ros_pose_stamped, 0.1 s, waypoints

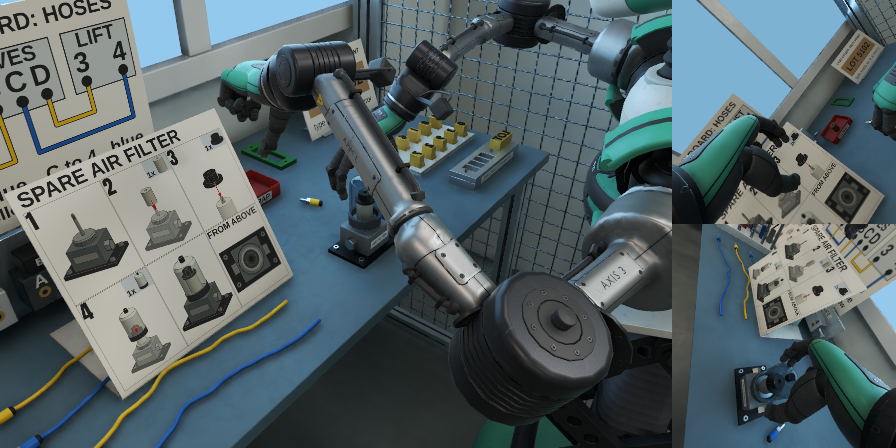R 470 52 124, 1 -1 -100, 80 60 0, 69, tips 15 4 125, 24 89 126, 6 89 126, -10 41 61, -22 40 55. L 559 233 291, 41 -13 -90, -70 59 -40, 50, tips 15 -14 125, 23 -79 126, 6 -79 125, -10 -40 66, -21 -39 59. Base. Camera 159 839 627, 35 -75 -56, -91 -42 -1
right_pose: {position: {x: 0.4698, y: 0.0522, z: 0.1243}, orientation: {x: 0.449, y: 0.894, z: -0.004, w: 0.005}}
right_gripper: {position: 0.0693}
right_thumb: {thumb_x: 0.0147, thumb_y: 0.0042, thumb_z: 0.1246}
right_index: {index_x: 0.0237, index_y: 0.0885, index_z: 0.1256}
right_middle: {middle_x: 0.0063, middle_y: 0.0886, middle_z: 0.1258}
right_ring: {ring_x: -0.0102, ring_y: 0.0412, ring_z: 0.0612}
right_little: {little_x: -0.0217, little_y: 0.0400, little_z: 0.0553}
left_pose: {position: {x: 0.5587, y: 0.2327, z: 0.2911}, orientation: {x: -0.424, y: 0.879, z: -0.152, w: 0.158}}
left_gripper: {position: 0.0502}
left_thumb: {thumb_x: 0.0152, thumb_y: -0.0141, thumb_z: 0.1247}
left_index: {index_x: 0.0232, index_y: -0.0793, index_z: 0.1257}
left_middle: {middle_x: 0.0064, middle_y: -0.0793, middle_z: 0.1252}
left_ring: {ring_x: -0.0102, ring_y: -0.0403, ring_z: 0.0658}
left_little: {little_x: -0.0212, little_y: -0.0395, little_z: 0.0594}
base: {forward: 0.0000, left: 0.0000, turn_left: 0.000}

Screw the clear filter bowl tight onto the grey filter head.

right_pose: {position: {x: 0.4707, y: 0.0531, z: 0.1247}, orientation: {x: 0.051, y: 0.999, z: -0.002, w: 0.006}}
right_gripper: {position: 0.0700}
right_thumb: {thumb_x: 0.0145, thumb_y: 0.0042, thumb_z: 0.1246}
right_index: {index_x: 0.0237, index_y: 0.0892, index_z: 0.1257}
right_middle: {middle_x: 0.0063, middle_y: 0.0892, middle_z: 0.1258}
right_ring: {ring_x: -0.0102, ring_y: 0.0409, ring_z: 0.0641}
right_little: {little_x: -0.0216, little_y: 0.0398, little_z: 0.0579}
left_pose: {position: {x: 0.5588, y: 0.2334, z: 0.2913}, orientation: {x: -0.425, y: 0.879, z: -0.152, w: 0.157}}
left_gripper: {position: 0.0501}
left_thumb: {thumb_x: 0.0144, thumb_y: -0.0146, thumb_z: 0.1247}
left_index: {index_x: 0.0230, index_y: -0.0785, index_z: 0.1257}
left_middle: {middle_x: 0.0064, middle_y: -0.0787, middle_z: 0.1252}
left_ring: {ring_x: -0.0103, ring_y: -0.0402, ring_z: 0.0654}
left_little: {little_x: -0.0217, little_y: -0.0396, little_z: 0.0590}
base: {forward: -0.0002, left: -0.0001, turn_left: 0.001}
